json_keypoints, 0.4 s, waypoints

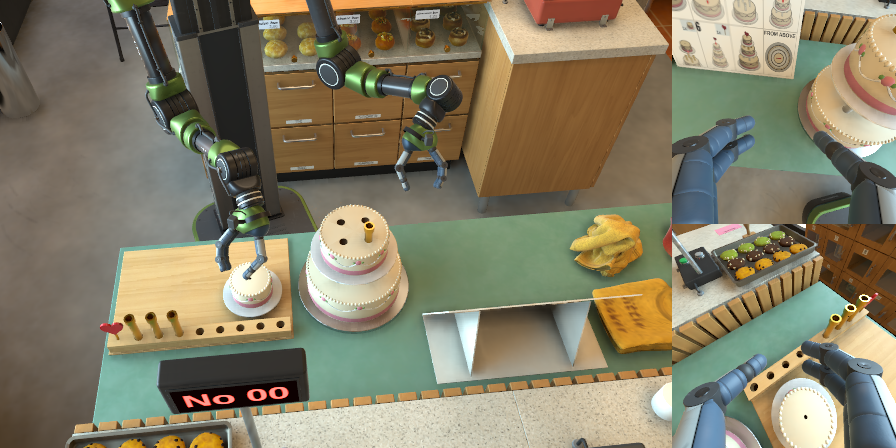R 695 -167 1033, 49 -52 -70, -73 -69 0, 37, tips 0 -28 146, 12 27 147, -12 27 146. L 602 352 1017, 65 -17 -74, -26 -97 0, 64, tips 0 41 146, 12 -40 147, -12 -40 147. Base. Camera 1521 -235 2169, -59 22 -78, 36 93 -1
{"right": {"points": [636.0, -105.0, 1117.0, 715.8, -147.4, 1033.0, 674.0, -186.9, 1032.8], "thumb": [0.0, -27.7, 145.6], "index": [11.5, 26.9, 146.6], "middle": [-11.5, 26.8, 146.3]}, "left": {"points": [524.2, 372.4, 1106.3, 590.9, 311.3, 1017.0, 612.3, 392.3, 1016.9], "thumb": [0.0, 41.3, 145.7], "index": [11.5, -39.7, 146.7], "middle": [-11.5, -39.5, 147.0]}, "base": [0.0, 0.0, 0.000]}

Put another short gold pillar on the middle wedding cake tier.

{"right": {"points": [638.3, -257.3, 1038.9, 708.1, -314.4, 954.7, 659.6, -345.0, 954.8], "thumb": [0.0, -27.3, 145.5], "index": [11.5, 27.0, 146.5], "middle": [-11.5, 26.9, 146.2]}, "left": {"points": [524.3, 372.0, 1106.4, 591.0, 311.0, 1017.1, 612.4, 392.0, 1017.0], "thumb": [0.0, 41.2, 145.7], "index": [11.5, -39.4, 146.8], "middle": [-11.5, -39.1, 146.7]}}
